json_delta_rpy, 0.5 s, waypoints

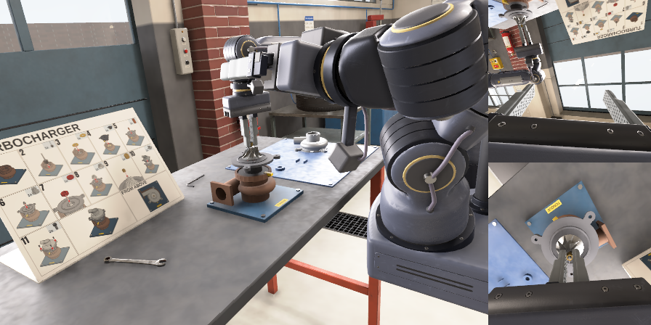R 481 98 162, -1 0 -100, 47 88 0, 9. L 213 386 351, 94 -34 -7, 35 90 27, 110. Base. Camera -55 775 394, 61 -73 -32, -78 -61 -10

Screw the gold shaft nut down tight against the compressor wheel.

{"right": {"position": {"x": -0.2, "y": 0.0, "z": 0.2}, "rotation": {"roll": -0.1, "pitch": -0.2, "yaw": -68.5}, "grip": 0.00}, "left": {"position": {"x": 0.3, "y": -0.3, "z": 0.1}, "rotation": {"roll": 0.2, "pitch": -0.1, "yaw": 0.0}}, "base": {"forward": -0.6, "left": -0.3, "turn_left": 0.0}}
